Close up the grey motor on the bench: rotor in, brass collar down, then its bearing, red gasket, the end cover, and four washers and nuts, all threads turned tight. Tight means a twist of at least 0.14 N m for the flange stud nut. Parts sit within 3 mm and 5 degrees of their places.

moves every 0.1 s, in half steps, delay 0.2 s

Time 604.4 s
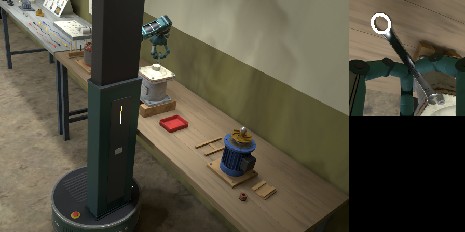C531 R499688734506600500543497410007t500493637i518511637m494504637e453642677

R506498498502506499500
R505498496
R502500493500502500500
R501500492
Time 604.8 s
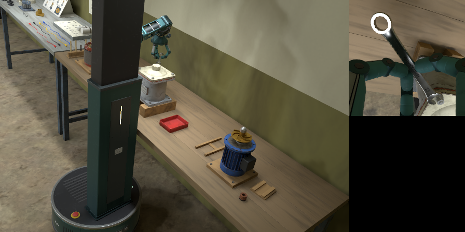C531 R501688734507600499538497408007t500493637i518511637m494504637e453642677

R501500492
R501498494
hold
hold
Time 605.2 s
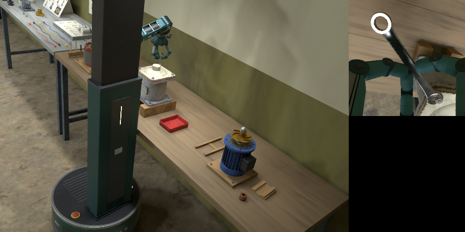C531 R501688733507600500538497407007t500493637i518511637m494504637e453642676

R500500503498500501500t500504497m506497495
R499500511498500504500i493496496m507496495
R498500517499500506500t500505496i492495495m507496494
R498500517499500506500t500504497m507496495
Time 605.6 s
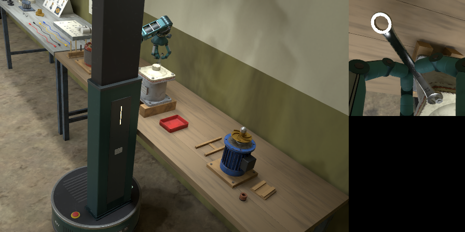C531 R501688733506600499538496407007t500493636i518511637m494504637e454642676

R499500511t500505497i496498498
Rt500501501i502501503m501499500
Rt500502501i500500504m501499500
Ri499500503
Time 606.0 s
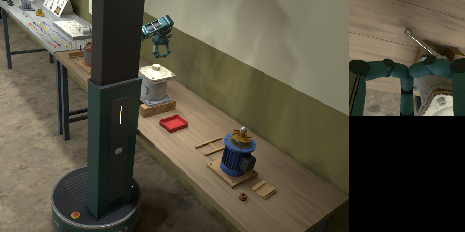C531 R501688736503600498538497407000t500494636i511506633m495503636e456640679

Ri497498501
Ri496498500
Ri496498500
R498500501t500498499i498499500m499501498
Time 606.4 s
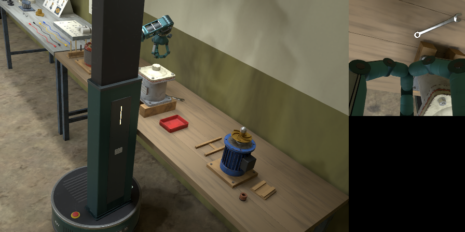C531 R501688736503600498538497407001t500493638i510506636m493504638e455640679

R490500503500496500500t500492499i503502500m494503498
R476502508500488500500t500487500i509505500m490506498
R451510512498476501500t500483501i513508500m486508500
R427518516497464502500t500488500m489506500
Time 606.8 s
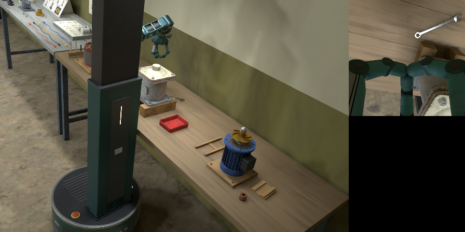C531 R500688736503600498539497408003t500491637i508505637m492505637e455641679

R405526515498454504500t500494499
R392532510498448504500
R388534505499444506500
R390534504498444507500
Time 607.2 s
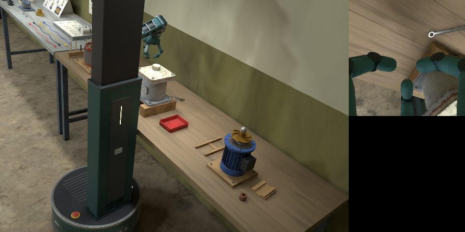C531 R485692739502600498561497420033t500475637i521512637m479512637e449643679

R393534502499446506500
R393532502499446506500
R393530499499446506500
R393530499501444504500
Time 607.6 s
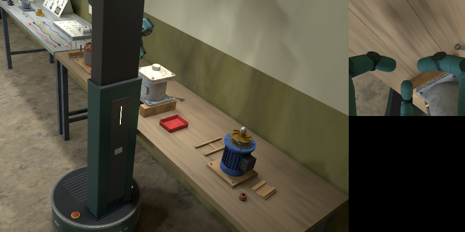C531 R461700740500600497588498452034t500474637i522512637m478513636e440646679

R395528498501446504500
R395526498502446503500
R395526495502446503500
R395524492502446503500
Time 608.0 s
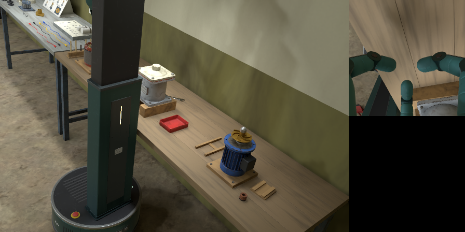C531 R441705740499600497599501487034t500474637i522512637m478513636e432648679

R399522490502446503500
R400520488503446500500
R406518489502448499500
R413516489502454499500
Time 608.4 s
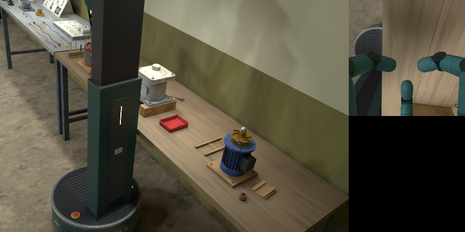C531 R415712738499600498594502533034t500474637i522512637m478513636e424648680

R436512489503466500500
R460508490501478502500
R481504495501490502500
hold
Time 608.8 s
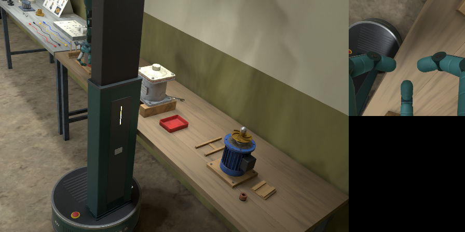C531 R397715735501600500578500562034t500474637i522512637m478513636e416648682

R500500500500500500500
hold
hold
B501500498
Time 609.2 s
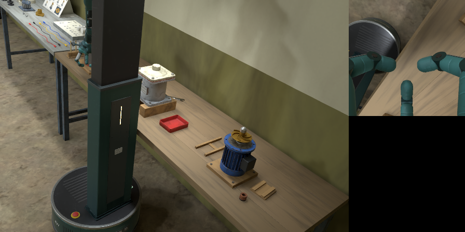C531 R394716735500600500575500566034t500474637i522512637m478513636e415648682

B502500492
B503500485
R501500502 B505500478
B507500472
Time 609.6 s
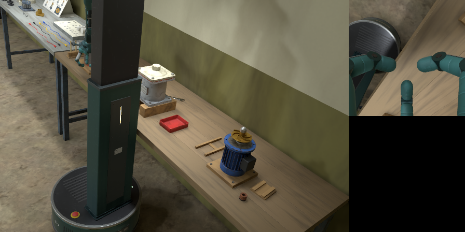C531 R395716735500600500576500565034t500474637i522512637m478513636e416647682

R501500502 B508500466
B510500460
B511500454
B512499449
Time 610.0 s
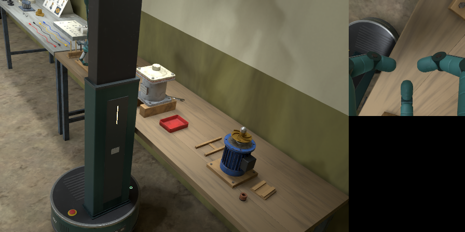C531 R400716739500600500580500560034t500474637i522512637m478513636e418647685

B514499444
B515499440
R501500502 B516499435
B517499431
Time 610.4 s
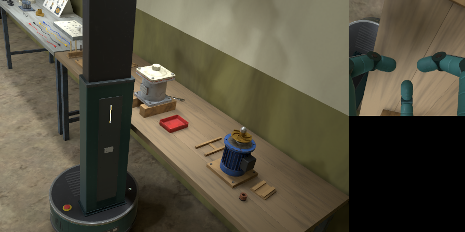C531 R415715748500600500589500546034t500474637i522512637m478513636e422647691

B518499427
B518499424
B519498421
R502500499 B520498418
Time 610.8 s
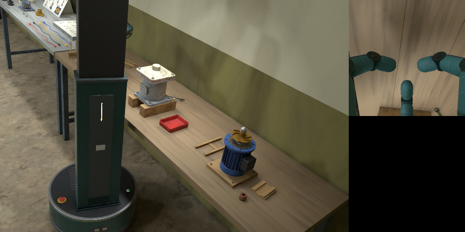C531 R434715755500600500596500527034t500474637i522512637m478513636e430647698

B520498417
B521498417
B521498416
B521498416
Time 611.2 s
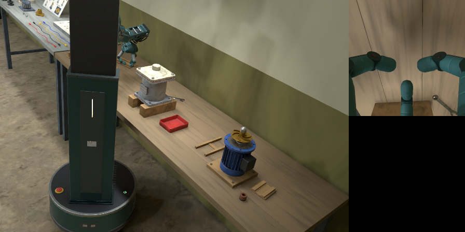C531 R459715758500600500600500503034t500474637i522512637m478513636e441647704

B520498416
B520498416
B520498418
B520498420
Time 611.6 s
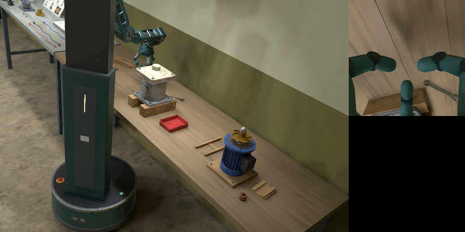C531 R484716755500600500597500477034t500474637i522512637m478513636e453647707

B519498422
B518498425
B518498428
B517498432
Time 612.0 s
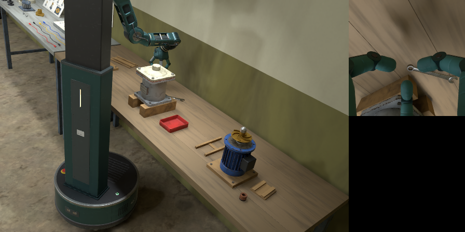C531 R507716745500600500589500454034t500474637i522512637m478513636e465647707

R500500500 B516498436
B514499441
B513499445
B512499449
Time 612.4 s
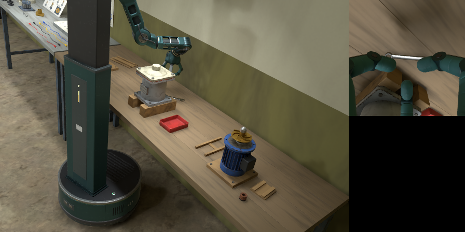C531 R524716733500600500577500436034t500474637i522512637m478513636e475647705

B511499454
R498500501 B510499460
B508499467
B506499473
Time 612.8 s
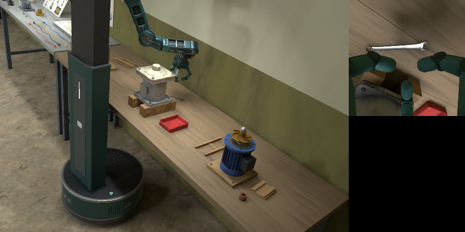C531 R535716722500600500566500425034t500474637i522512637m478513636e482647702

B505499479
B503499485
R498500501 B502499491
hold
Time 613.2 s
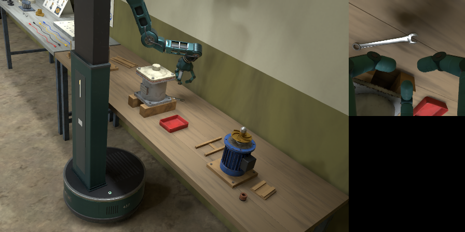C531 R540716716500600500559500420034t500474637i522512637m478513636e486647700

hold
hold
R495506504500498500500 B500500500
R489516506500496500500
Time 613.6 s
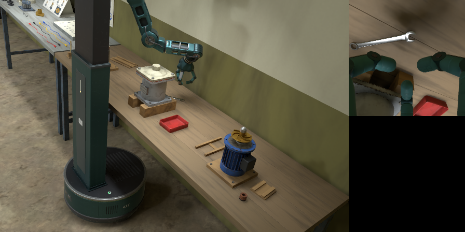C531 R541716715500600500558500419034t500474637i522512637m478513636e486648699

R483528511500494500500
R477538515500492500500
R472544519500490500500
R472544519500490500500
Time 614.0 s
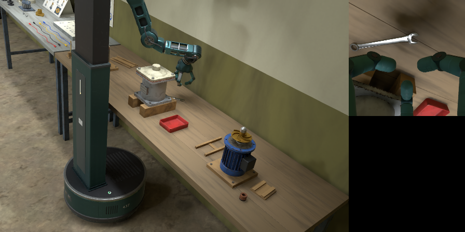C531 R539719716500600500560500420034t500474637i522512637m478513636e485648700

R473542518500490500500
R475540517500492500500
R480532513502494499500
R486522508502496499500
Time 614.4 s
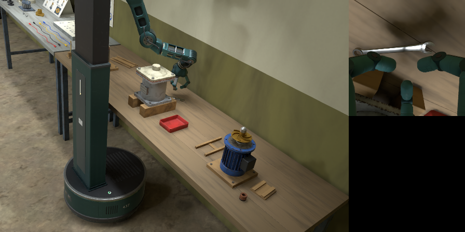C531 R533729720500600500566500425034t500474637i522512637m478513636e483649701

R494510505500496500500
hold
hold
hold
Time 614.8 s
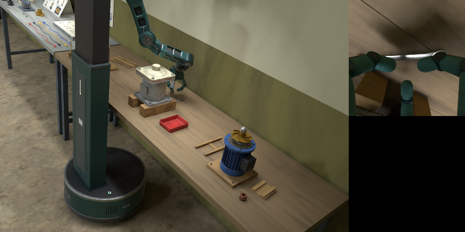C531 R530734722500600500569500428034t500474637i522512637m478513636e482649702

R500514500503502500500
R500530500504502499500
R502546499509500498500
R504554499509500498500
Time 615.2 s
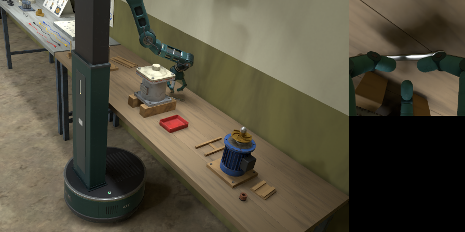C531 R530734723500600500569500428034t500474637i522512637m478513636e483649702

R502544499
R500526500502500499500
R498512501
R498504501
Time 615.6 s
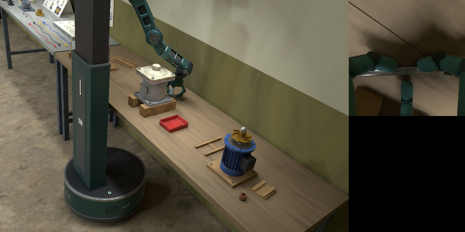C531 R530745722501600505569503427034t500474637i522512637m478513636e492645702

hold
Rm500500502
Rt500504500i497499500m501499502
Rt500506500i496497500m503498502
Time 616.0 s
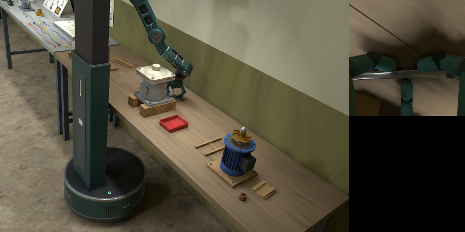C531 R530746722502600506569503427034t500474637i522512637m478513635e494643702

Rm503498501
Rt500504500i495497500m503498501
Rt500503500i495497500m503498501
Rt500503500m503498501
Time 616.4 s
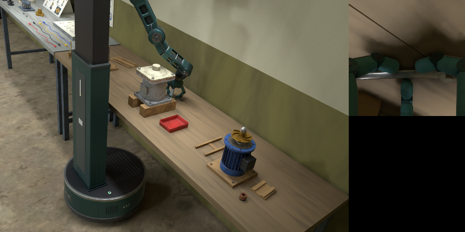C531 R530746722501600505569503427026t500480637i518511637m481511635e494643702

Rt500503500i496497500m503498501
Rt500504500i495497500m499501501
Rt500504500
Rt500504500i495497500
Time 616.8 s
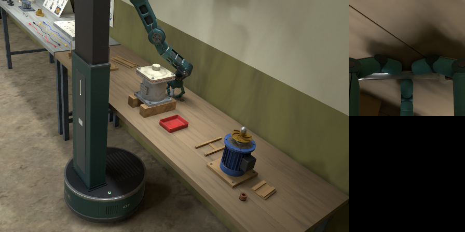C531 R531746722501600506569503427019t500483637i514508637m483510635e494643702

Rt500504500i495497500
Rt500504500i495497500
Rt500505500i495497500
Rt500505500i495497500m499500501
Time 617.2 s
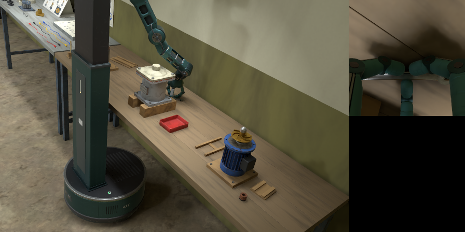C531 R531746723502600506569503427014t500488637i510506637m482510636e494643702

Rt500505500
Rt500503497i495497496m504497498
hold
Rt500503497i494496496m506496498
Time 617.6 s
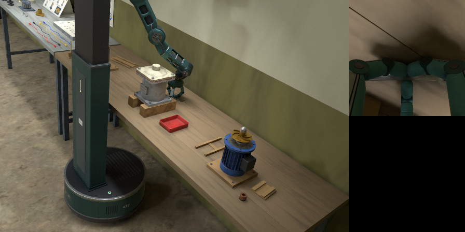C531 R531746723502600506569503427009t500492637i508504638m481511636e494643702

hold
hold
R496498498
R496492498
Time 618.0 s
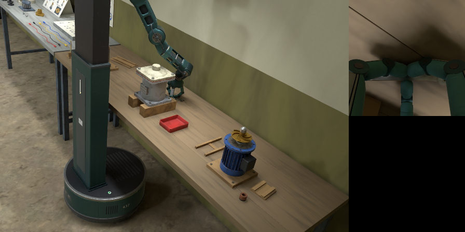C531 R531746723502600506569503427008t500493636i507504637m481511636e494643702

R497486500498500501500i495497496
R498478501494500502500
R498476501492500503500
R498478501494500502500
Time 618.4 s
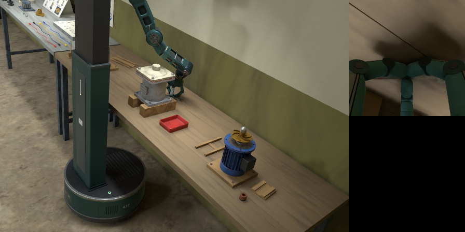C531 R530744722501600505569503427008t500493636i507504637m481511637e491645702

R500486500496500501500
hold
hold
hold
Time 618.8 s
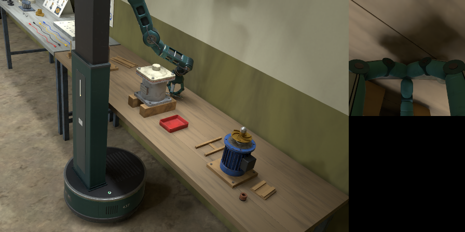C531 R530740723500600500569500427008t500493636i507504637m481511637e487647703

R499490506
R497476510
R490458520500502500500
R482444532500504500500
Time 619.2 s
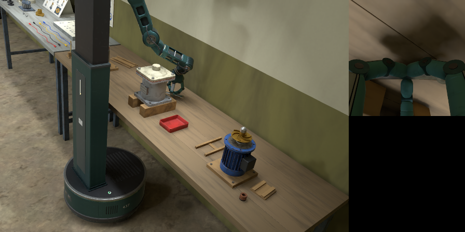C531 R530739723500600500569500427008t500493636i507504637m481511637e486647703

R467454548500510500500
R455472560500514500500
R450488566501516502500
R448494567501516502500
